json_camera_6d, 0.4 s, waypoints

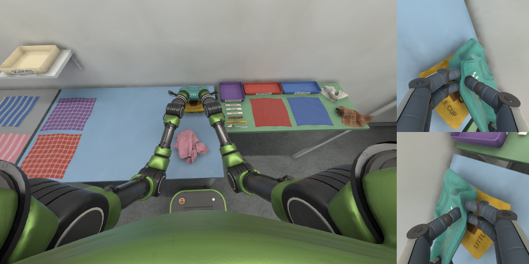R 34 -232 904, -3 -27 96, 47 85 25, 2, tips 0 -9 143, 12 10 145, -12 10 145. L -94 -225 900, -5 -26 96, 46 -86 -21, 2, tips 0 10 142, 12 -9 145, -12 -9 145. Base. Camera 1574, 0 -48 -88
{"right": {"position": [0.034, -0.232, 0.904], "rotation": [0.883, -0.458, -0.102, 0.469, 0.848, 0.249], "gripper": 0.002, "thumb": [0.000, -0.009, 0.143], "index": [0.012, 0.010, 0.145], "middle": [-0.012, 0.010, 0.145]}, "left": {"position": [-0.094, -0.225, 0.900], "rotation": [-0.886, -0.435, -0.162, 0.462, -0.861, -0.213], "gripper": 0.002, "thumb": [0.000, 0.010, 0.142], "index": [0.012, -0.009, 0.145], "middle": [-0.012, -0.009, 0.145]}, "base": [0.000, 0.000, 0.000]}

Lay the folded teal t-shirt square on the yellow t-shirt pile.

{"right": {"position": [0.036, -0.203, 0.921], "rotation": [0.881, -0.462, -0.102, 0.472, 0.846, 0.247], "gripper": 0.000, "thumb": [0.000, 0.007, 0.134], "index": [0.012, -0.002, 0.139], "middle": [-0.012, -0.004, 0.139]}, "left": {"position": [-0.093, -0.196, 0.917], "rotation": [-0.876, -0.452, -0.170, 0.481, -0.850, -0.216], "gripper": 0.000, "thumb": [0.000, -0.006, 0.135], "index": [0.012, 0.003, 0.139], "middle": [-0.012, 0.002, 0.139]}, "base": [0.000, 0.000, 0.000]}
